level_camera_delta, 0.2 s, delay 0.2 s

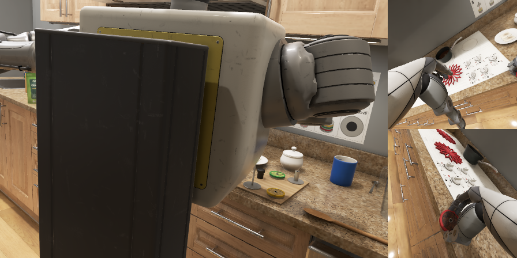R 19 414 1065, 0 100 1, -4 -1 100, 47, tips 14 20 134, 26 84 135, 7 83 135, -11 44 65. L -223 147 1147, 0 100 0, -46 0 -89, 104, tips 9 10 133, 25 -112 135, 6 -113 135, -11 -113 131. Base. Camera 424, 3 25 97, 99 -10 0

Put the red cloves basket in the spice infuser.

R501459500499500500486t499509499i500496500m500494499r500501496 L500500500 B500500500
